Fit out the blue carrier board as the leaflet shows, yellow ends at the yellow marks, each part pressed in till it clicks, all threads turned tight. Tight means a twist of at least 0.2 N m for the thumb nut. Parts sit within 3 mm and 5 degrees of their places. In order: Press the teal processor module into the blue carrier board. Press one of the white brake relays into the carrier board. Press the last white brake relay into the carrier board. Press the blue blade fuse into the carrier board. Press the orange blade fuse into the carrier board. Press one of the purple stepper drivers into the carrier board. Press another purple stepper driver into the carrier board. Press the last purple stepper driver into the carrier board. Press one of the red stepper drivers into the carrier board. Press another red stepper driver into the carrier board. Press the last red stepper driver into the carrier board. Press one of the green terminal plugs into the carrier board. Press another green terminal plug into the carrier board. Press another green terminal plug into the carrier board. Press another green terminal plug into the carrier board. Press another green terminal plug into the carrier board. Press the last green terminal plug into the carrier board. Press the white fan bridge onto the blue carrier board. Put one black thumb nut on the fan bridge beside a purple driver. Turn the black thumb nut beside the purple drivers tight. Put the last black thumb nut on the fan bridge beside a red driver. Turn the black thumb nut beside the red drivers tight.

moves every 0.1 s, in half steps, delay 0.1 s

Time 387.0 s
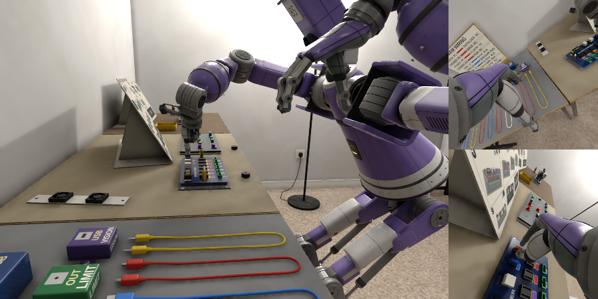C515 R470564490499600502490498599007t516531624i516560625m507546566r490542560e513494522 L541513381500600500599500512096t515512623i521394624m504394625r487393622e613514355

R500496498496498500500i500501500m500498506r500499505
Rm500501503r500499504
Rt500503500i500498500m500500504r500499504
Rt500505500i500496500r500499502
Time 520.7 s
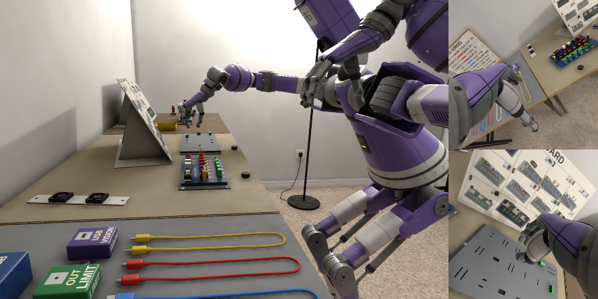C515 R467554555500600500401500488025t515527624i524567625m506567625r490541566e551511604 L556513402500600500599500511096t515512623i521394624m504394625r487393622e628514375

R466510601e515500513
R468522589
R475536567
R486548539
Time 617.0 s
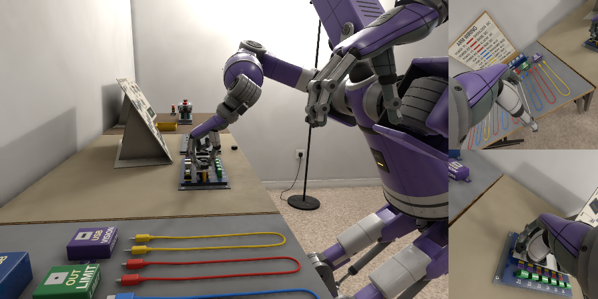C515 R487560443500600499401500512012t506533622i525561624m505560624r490541557e522487512 L545513350500600500599500511096t515512623i521394624m504394625r487393622e617514323

R499498497503558499500
R500498500500546500500
Rt523530486r500501499
R499498493t522530486i497484493m500491495
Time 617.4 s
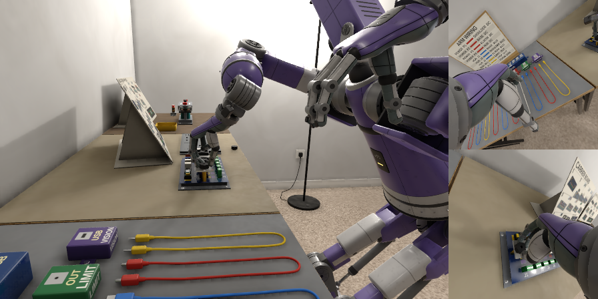C515 R487560444500600500413500549010t506534622i524561625m505558623r490542556e520488502 L545513350500600500599500511096t515512623i521394624m504394625r487393622e617514323

Rt511530487i497484494m500489495
hold
R495498491t510526489i497485495m500493497r500500501
R497500492498500499500t511508498i498496499m501504501r500498504
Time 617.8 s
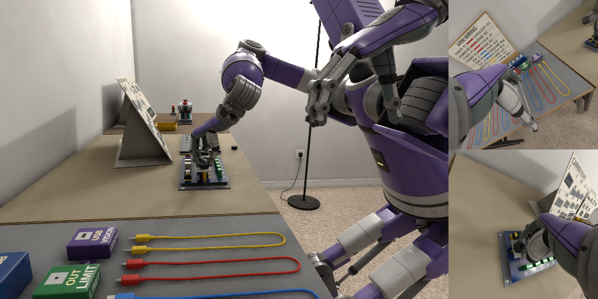C515 R488560444500600501414499551005t505538621i524562625m505554622r490543556e520488501 L545513350500600500599500511096t515512623i521394624m504394625r487393622e617514323

Rt508488503i500508501m501516503r500497507
Rt507482503i500512501m501520503r500499506
Rt509480502i500513500m501520502r500499506
R498502495t510484501i500507500m501509501r500500504
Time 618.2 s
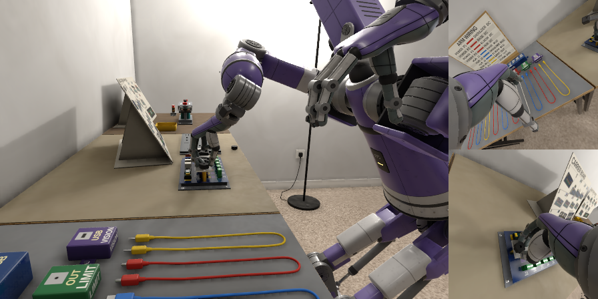C515 R487560444500600500414500551023t508529623i524568626m506567625r490540562e520488501 L545513350500600500599500511096t515512623i521394624m504394625r487393622e617514323

Rt504495500m501502500
Rt501501500i500499500
Rr500500501
R500492500e504488500
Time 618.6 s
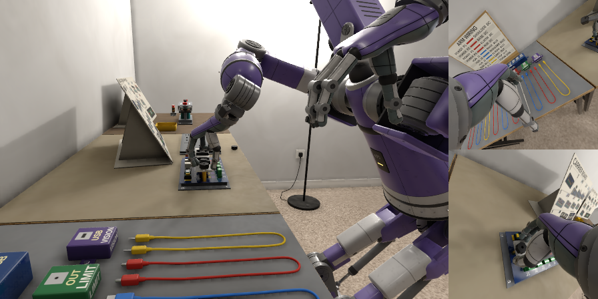C515 R487561443500600500414500551043t516517624i524575625m507575625r490540566e520488501 L545513350500600500599500511096t515512623i521394624m504394625r487393622e617514323

R500480500
R503466512
R510460537500498500500
R515464565500492500500
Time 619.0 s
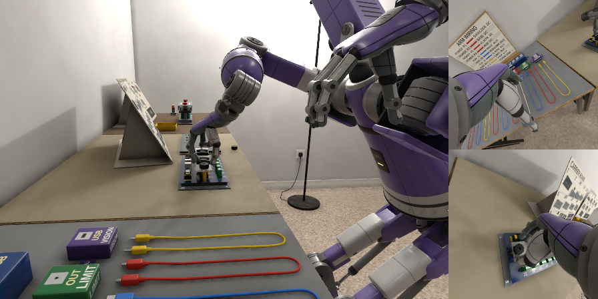C515 R487557444500600500414500551040t515519624i524574625m507575625r490540566e521485502 L545513350500600500599500511096t515512623i521394624m504394625r487393622e617514323

R522478590500484500500e525498609
R525490604501480498500e532520629
R528498608501478498500e541538633
R528500608500478500500e554548632
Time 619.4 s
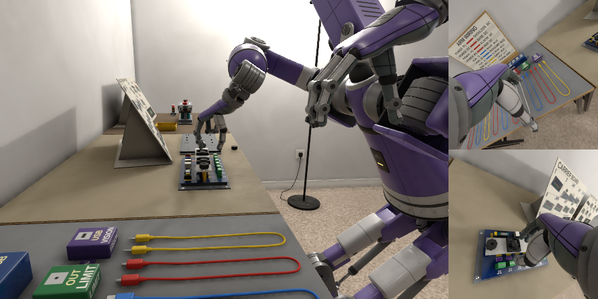C515 R492551461500600500409500542040t515519624i524574625m507575625r490540566e526485524 L545513350500600500599500511096t515512623i521394624m504394625r487393622e617514323

R526500607500478500500e569554628
R526500607501478498500e585558621
R526502611503478499500
R526500607500478500500
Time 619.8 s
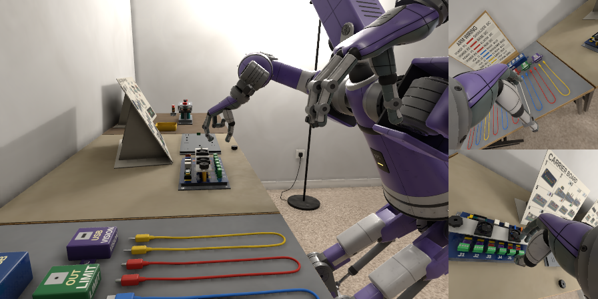C515 R497551485500600500403500526040t515519624i524574625m507575625r490540566e541496552 L545513350500600500599500511096t515512623i521394624m504394625r487393622e617514323

R527500610500478500500
R527500610500478500500
R528502608501478498500
R526502607501478498500
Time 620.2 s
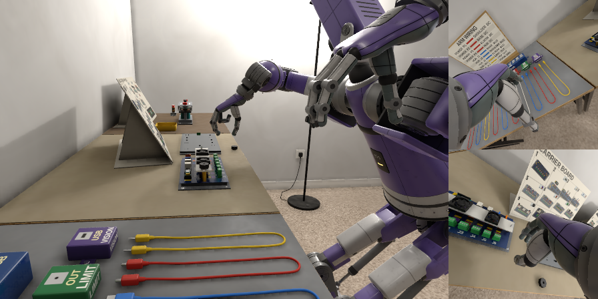C515 R503551508500600499400500510040t515519624i524574625m507575625r490540566e568509570 L545513350500600500599500511096t515512623i521394624m504394625r487393622e617514323

R527504610502478501500
R525514604502480501500e608536507
R524534595501484498500e590526498
R519548573501488498500e568522494
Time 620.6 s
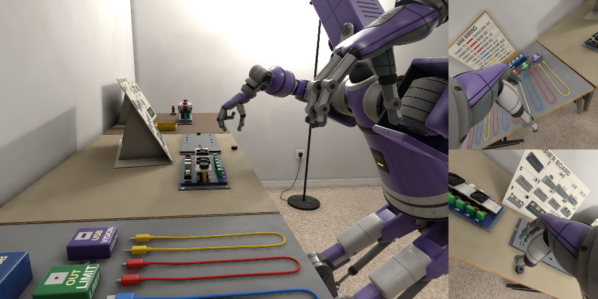C515 R509552530500600500400500494040t515519624i524574625m507575625r490540566e594520574 L545513350500600500599500511096t515512623i521394624m504394625r487393622e617514323

R510556543
R505550519
R501538507
R499520502
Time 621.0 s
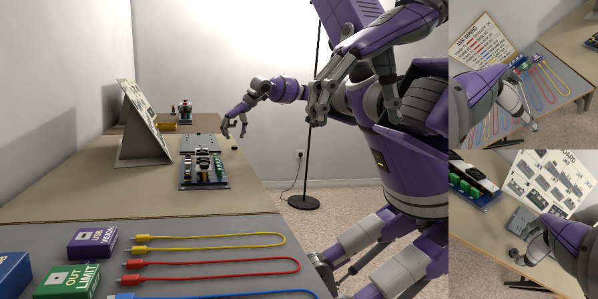C515 R511563541500600500401500488040t515519624i524574625m507575625r490540566e604523574 L545513350500600500599500511096t515512623i521394624m504394625r487393622e617514323

R500508500
hold
R501500498
hold
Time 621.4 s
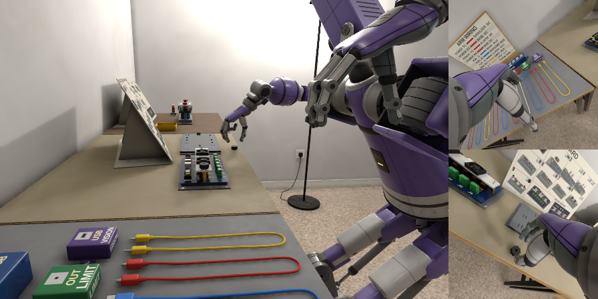C515 R511566542500600500401500489040t515519624i524574625m507575625r490540566e604523573 L545513350500600500599500511096t515512623i521394624m504394625r487393622e617514323

hold
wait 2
R500508500
R500518500
R500524500
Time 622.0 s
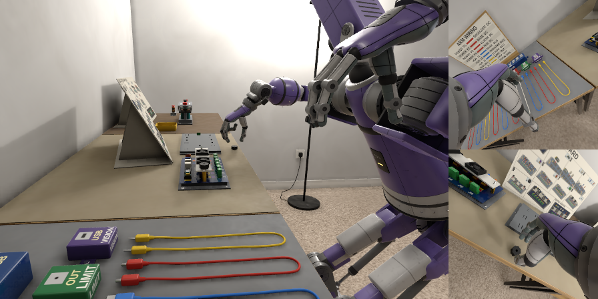C515 R511566541500600500401500489040t515519624i524574625m507575625r490540566e604523573 L545513350500600500599500511096t515512623i521394624m504394625r487393622e617514323

R500526500
R498522499
R500516500t500502500i500497500m500497500e503510499
R500508500t500504500i500495500m500495500e504510500
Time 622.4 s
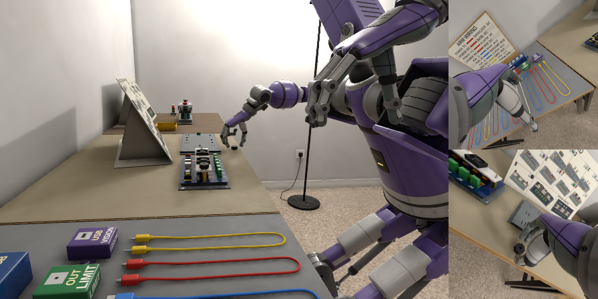C515 R511572541501600500401501489040t515519624i524574625m507575625r490540566e604523574 L545513350500600500599500511096t515512623i521394624m504394625r487393622e617514323

R500504500i500495500e500500500
Rt500504500i500495500m500495500
R498502499t500503500i500495500m500495500
Rt500503500i500495500m500495500
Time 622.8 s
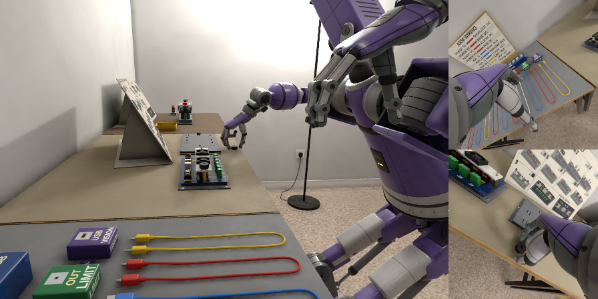C515 R511573541500600500401500489031t515523624i524569625m507570625r490540566e604523573 L545513350500600500599500511096t515512623i521394624m504394625r487393622e617514323

Rt500503500i500495500m500495500
Rt500504500i500495500m500495500
Ri500495500m500495500
Rt499499500i500494500m500495500
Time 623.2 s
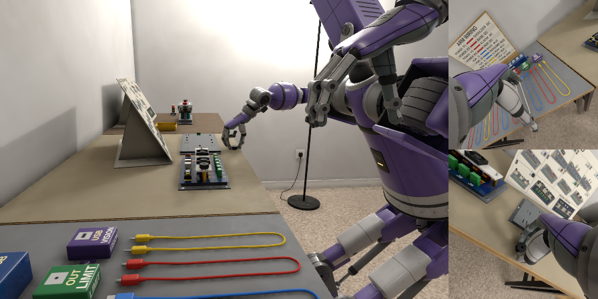C515 R511573541500600500401500489022t516526624i524563626m507564625r490540566e604523573 L545513350500600500599500511096t515512623i521394624m504394625r487393622e617514323

Rt500503499i499498499m499499499
Rt501510498i499496498m499497498r500500498
Rt502518495i499496497m499496497r500500497
Ri499494498m500494498
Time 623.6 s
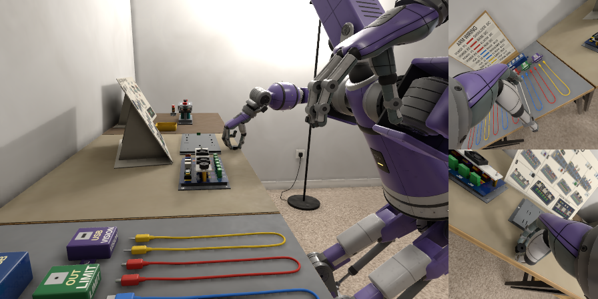C515 R511573541500600500401500489019t515527624i524561625m506561625r490540565e604523573 L545513350500600500599500511096t515512623i521394624m504394625r487393622e617514323

Ri499492498m500493498r500500497
Rt501514496m500492497r500500497
R500498500
R500488500t500509498i498494498m500494497r500500497
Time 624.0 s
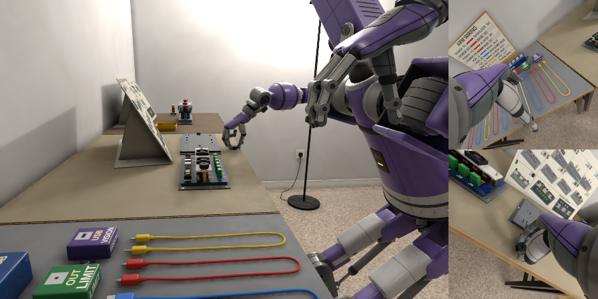C515 R511573541500600500401500489018t516529624i524561626m506562625r490540562e604523573 L545513350500600500599500511096t515512623i521394624m504394625r487393622e617514323

R501474498
R499450497r500501497
R495430491m499495498r500501497
R482422475500498500500e461492505
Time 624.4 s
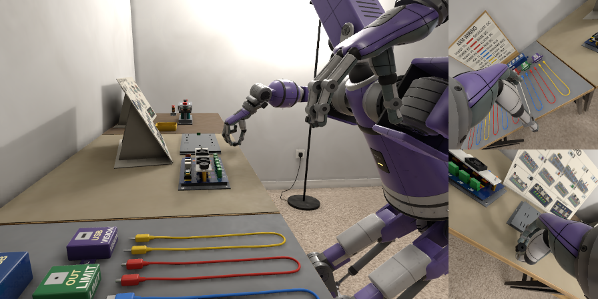C515 R511567541500600500401500489019t515527624i524561625m507561625r490541559e604523574 L545513350500600500599500511096t515512623i521394624m504394625r487393622e617514323

R471426457500496500500e439484506
R458446441500492500500r500501499e422474504
R449468426500488500500e411468499
R444486417500488500500r499502499
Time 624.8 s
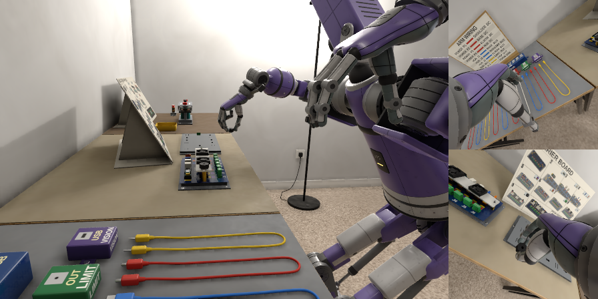C515 R505553533500600500401500486018t515527624i523561625m506561625r490542557e593519575 L545513350500600500599500511096t515512623i521394624m504394625r487393622e617514323

R443496415500488500500
R443500415500488500500t501512497
R442502416499488502500t501513497i499494498
R445504420499488502500t501515496i499493498m500494498
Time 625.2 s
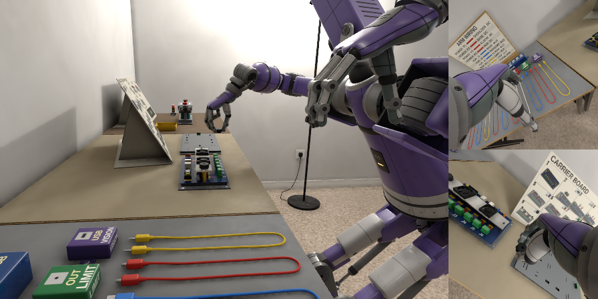C515 R493551515501600500403501477018t515527624i523561625m506561625r489543555e572512572 L545513350500600500599500511096t515512623i521394624m504394625r487393622e617514323

R453508427499488502500i499492498m500493498
R462516442m500493497
R473522458t502515496e460490476
R485522478500500500500t502512497i499494498m500494497
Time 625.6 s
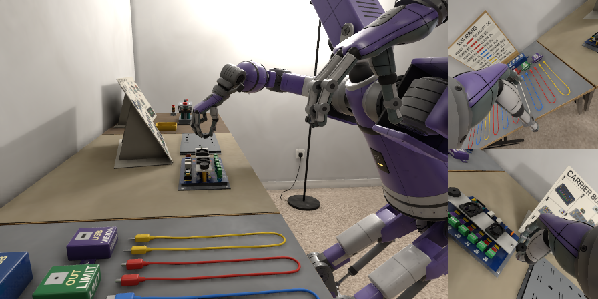C515 R483553500500600500405500469018t515528624i524560626m506562625r489544555e555508565 L545513350500600500599500511096t515512623i521394624m504394625r487393622e617514323

R494518493t501510498i499495498m500495498
hold
R500504500
R500500500
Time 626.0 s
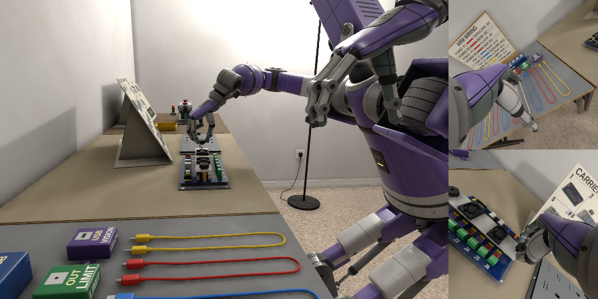C515 R481556497500600500405500469018t515527624i524560625m506561625r489544555e552507563 L545513350500600500599500511096t515512623i521394624m504394625r487393622e617514323

hold
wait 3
R500504500
R499506497
R499508497
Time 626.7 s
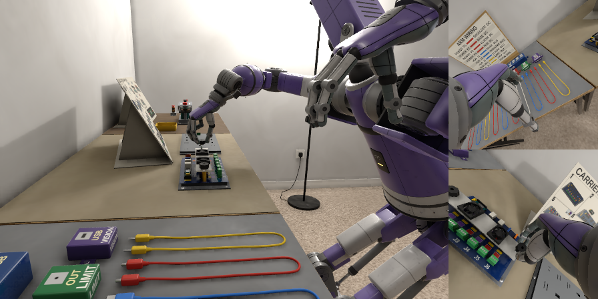C515 R481557497500600500405500469019t515527624i524560625m506561625r489544555e552508563 L545513350500600500599500511096t515512623i521394624m504394625r487393622e617514323

R498506499
R500504500
R501502498
hold
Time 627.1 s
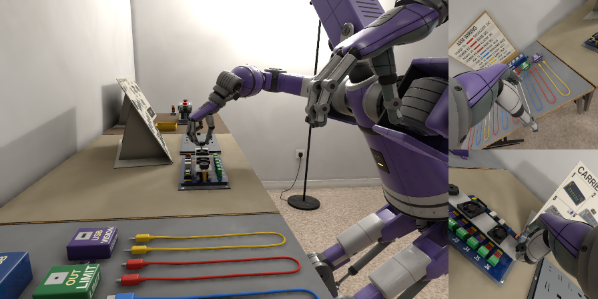C515 R481558496500600500405500469019t515527624i524560625m506561625r489544555e552508562 L545513350500600500599500511096t515512623i521394624m504394625r487393622e617514323

R503500499
R502502501
R501502503
R498502504
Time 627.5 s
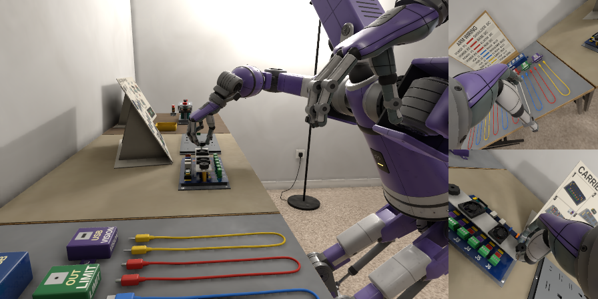C515 R481558496500600500405500469018t515527624i524560625m506561625r489544555e552508563 L545513350500600500599500511096t515512623i521394624m504394625r487393622e617514323

R497502501
Rt502511497m500496498
R499502497
R501502498
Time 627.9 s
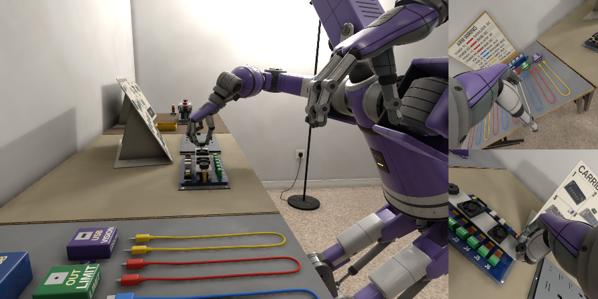C515 R481559496500600500405500469018t515528624i524561625m506562625r489544555e552508562 L545513350500600500599500511096t515512623i521394624m504394625r487393622e617514323

R500504500
R502504501
R500504500
R500502500
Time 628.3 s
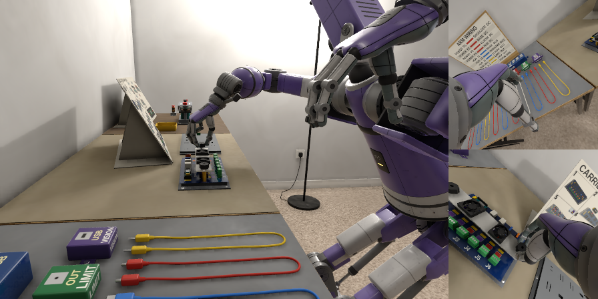C515 R481559496500600500405500469018t515528624i524561625m506562625r489544555e552508563 L545513350500600500599500511096t515512623i521394624m504394625r487393622e617514323

hold
hold
R500500500500542500500
R502502501500584500500
R500502500500604500500i499493498m500494498e443482456
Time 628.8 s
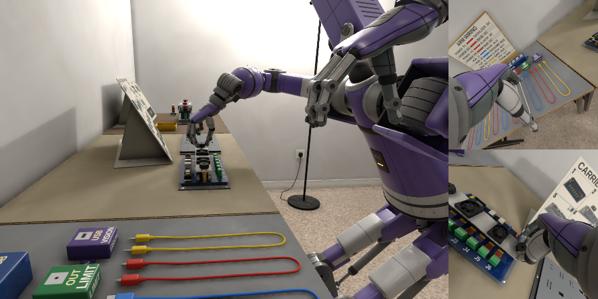C515 R481559496500600500402500480018t515528624i524561625m506562625r489544555e551508562 L545513350500600500599500511096t515512623i521394624m504394625r487393622e617514323

R500500500500606500500t502512497m500493498
R501500503502610501500t502513497i498492498m500492498
R502500501503608499500t502514496i498492497m499492497e428490423
R500502500501608498500e438472417 Le500502500
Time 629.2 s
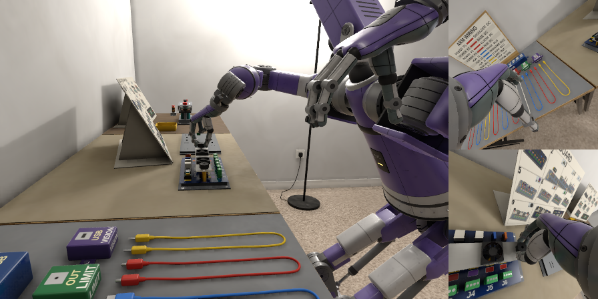C515 R481559497500600499416500555018t515528624i524561625m507562625r489544555e537505550 L545513350500600500599500511096t515512623i521394624m504394625r487393622e617514323

R501502498501610498500e448450412
R503500499503608499500e462436412
R502500501503608499500e468446412
R502500501501606498500e474474428
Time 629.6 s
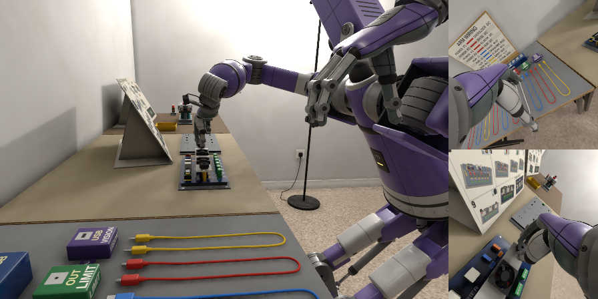C515 R481560497500600500491500600018t515528624i524561625m506562625r489544555e525494528 L545513350500600500599500511096t515512623i521394624m504394625r487393622e617514323

R500500500500608500500e479494443
R501500498500608500500
R501500498500606500500
R501500498500608500500
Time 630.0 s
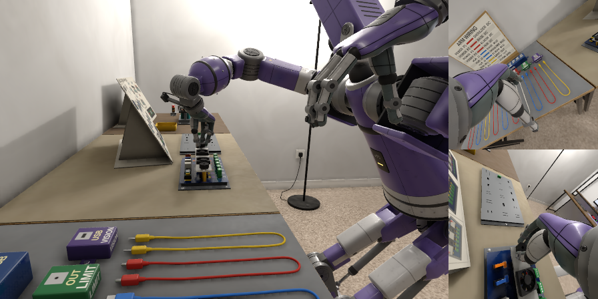C515 R481560497500600500558500582018t515528624i524561625m506562625r489544555e522494520 L545513350500600500599500511096t515512623i521394624m504394625r487393622e617513323

R500500500500608500500
R500500500500606500500e501518513
R500500500500600500500
R498500499500568500500
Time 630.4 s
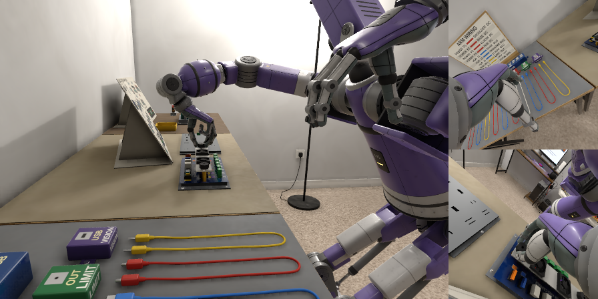C515 R481560497500600500599500516018t515529624i524561625m506562625r489544555e520500520 L545513350500600500599500511096t515512623i521394624m504394625r487393622e617513323

Rt501512497i499493498m500494498
Rt502513497i499492498m500493498
Rt502514496m500492497
Rt501511497i499493498m500493497
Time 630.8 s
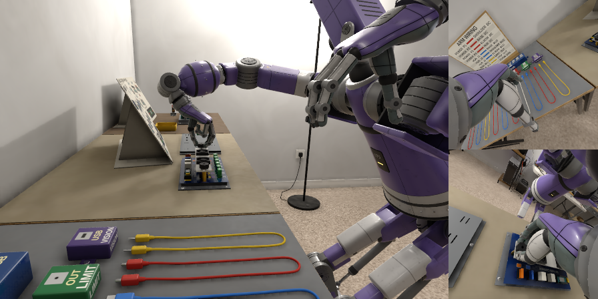C515 R481560497501600500599499485018t515529624i524561626m506562626r489544555e521501523 L545513350500600500599500511096t515512623i521394624m504394625r487393622e618513323

Rt500504499i499497499m500497499
R500498500499494502500t500499500i500501500m499500500
R500498500499490502500t500499500m500501500
R498500499502484501500t500498500i500502500m500502500
R498500499502454501500t500498500i500502500m500503500
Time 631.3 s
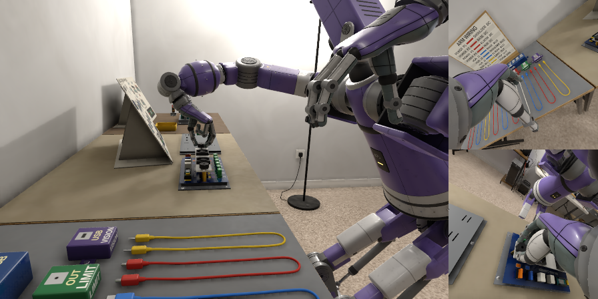C515 R481559497500600499599500490021t515527624i524563626m506564626r489544555e521501523 L545513350500600500599500511096t515512623i521394624m504394625r487393622e618513323

R500500500500420500500t500495500i499506500m500506500r500499501
R500500500500400500500i499508499m500507499r500498505e497478477
R500500500502396501500t500498500m500505499
R500500500502394501500i500503500m500502500r501499505
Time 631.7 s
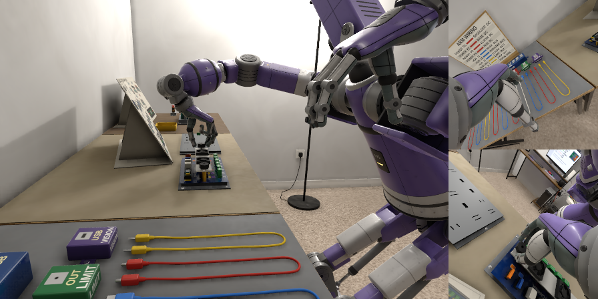C515 R481560497500600500588500547032t515523624i523570625m506570625r489542558e520498519 L545513350500600500599500511096t515512623i521394624m504394625r487393622e617514323

R500498500500398500500r501499505
R500500500500396500500r501499505
R502500501500396500500i500499500r500499504e521472533
R502500501501396498500
